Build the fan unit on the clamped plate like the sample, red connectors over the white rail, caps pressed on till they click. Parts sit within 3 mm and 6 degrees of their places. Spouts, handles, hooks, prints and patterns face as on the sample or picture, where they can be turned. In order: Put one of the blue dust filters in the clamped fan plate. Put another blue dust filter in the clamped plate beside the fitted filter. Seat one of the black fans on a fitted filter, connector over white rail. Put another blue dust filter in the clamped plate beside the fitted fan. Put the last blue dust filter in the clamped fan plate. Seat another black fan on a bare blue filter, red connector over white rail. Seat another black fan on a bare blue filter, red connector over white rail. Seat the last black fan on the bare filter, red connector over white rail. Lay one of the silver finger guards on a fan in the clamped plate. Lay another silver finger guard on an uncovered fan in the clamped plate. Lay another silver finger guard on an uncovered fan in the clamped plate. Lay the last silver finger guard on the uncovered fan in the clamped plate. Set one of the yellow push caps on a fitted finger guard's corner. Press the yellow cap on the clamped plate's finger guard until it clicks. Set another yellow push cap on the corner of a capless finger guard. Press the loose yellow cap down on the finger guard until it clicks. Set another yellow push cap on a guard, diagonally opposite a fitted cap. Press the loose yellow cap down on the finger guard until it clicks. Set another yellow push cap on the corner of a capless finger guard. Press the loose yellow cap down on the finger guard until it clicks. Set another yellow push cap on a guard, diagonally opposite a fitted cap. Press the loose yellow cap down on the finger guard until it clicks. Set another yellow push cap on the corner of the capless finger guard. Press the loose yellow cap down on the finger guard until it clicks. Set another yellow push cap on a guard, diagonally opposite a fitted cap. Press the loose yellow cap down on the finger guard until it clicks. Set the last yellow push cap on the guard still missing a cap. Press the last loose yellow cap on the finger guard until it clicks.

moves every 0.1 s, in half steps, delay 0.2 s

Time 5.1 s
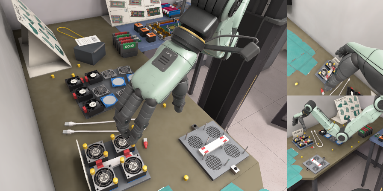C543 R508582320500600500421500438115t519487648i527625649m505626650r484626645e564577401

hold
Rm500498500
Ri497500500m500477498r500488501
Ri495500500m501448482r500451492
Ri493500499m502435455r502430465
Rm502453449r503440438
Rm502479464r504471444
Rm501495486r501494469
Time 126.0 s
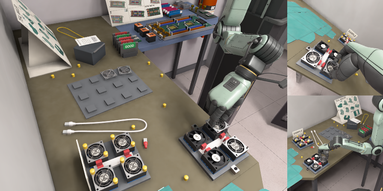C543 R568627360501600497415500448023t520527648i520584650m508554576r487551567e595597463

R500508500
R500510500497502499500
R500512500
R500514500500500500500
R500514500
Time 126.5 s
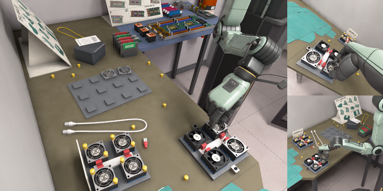C543 R568629360502600496414499449023t520527648i520584650m508554576r487551567e595596464

R500510500
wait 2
Rr500501500
Rt501508498i501492498m500499501r500500502
Rt500502499i500499499m500499506r500498506
Rt500496500i500505500m500498512r500496509
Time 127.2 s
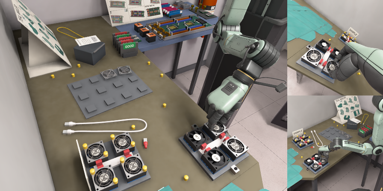C543 R568632360502600496414500449023t520527648i520584650m508554576r487551567e595596465

Rt500495500i500506500r500497509
Rt499494501i499506501m500500508r500500507
Rt500497500m500500503r500501504
Rt500499500i500501500
hold
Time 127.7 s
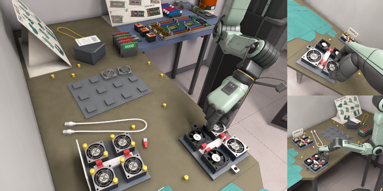C543 R568632360502600496414499449029t519523648i520590650m508552588r487548578e595596465

hold
hold
R498486501
R498466501
R475458513500502500500
R442462527501506502500
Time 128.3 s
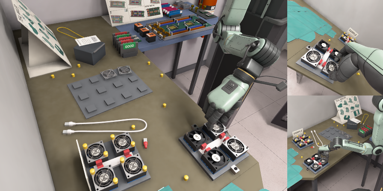C543 R568629360502600496414499449030t519522648i520590650m508552589r487549580e595596464

R419476541503508501500
R410492548503506501500
R408502552501506502500
R410504556501506502500
R412504556501506502500
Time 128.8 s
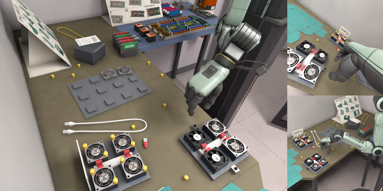C543 R549623370502600497412500453030t519522648i520590650m508552589r487549580e598596465

R415504557501508502500
R419506559501508502500
R419506564502506503500
R421506570502506503500
R425506574501508502500
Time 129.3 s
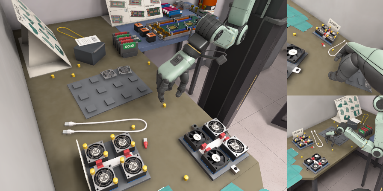C543 R526624386502600497409501458030t519522648i520590650m508552589r487549580e603596465

R430506578501508502500
R432506582502506503500
R436506584504506502500
R440506587503508501500
R442506587501508502500
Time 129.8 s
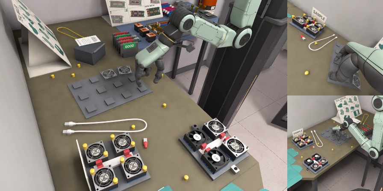C543 R506625408501600498407500463030t519522648i520590650m508552589r487549580e605596460

R443506589504506502500
R446504590504506502500
R445504588503506501500
R448512584503506501500
R452520577503506501500
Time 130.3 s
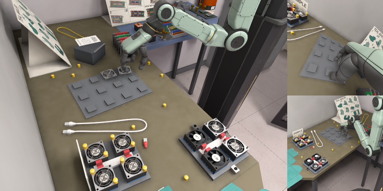C543 R490627432500600499405500469030t519522648i520590650m508552589r487549580e599597455

R465528555503506501500
R482534529
R494526510
R499512503
hold
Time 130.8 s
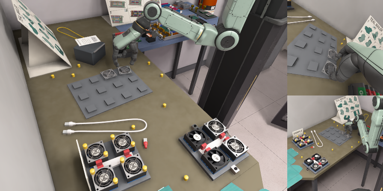C543 R481634448501600500404501473030t519522648i520590650m508552589r487549580e591597455

hold
hold
R502510499
R502520499
R499522498
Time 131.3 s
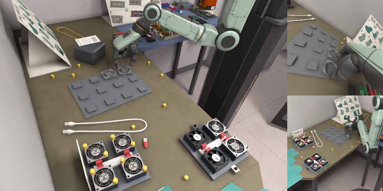C543 R480635448500600500404500473030t519522648i520590650m508552589r487549580e592597455

R499518498
R500510500
R500504500
hold
hold
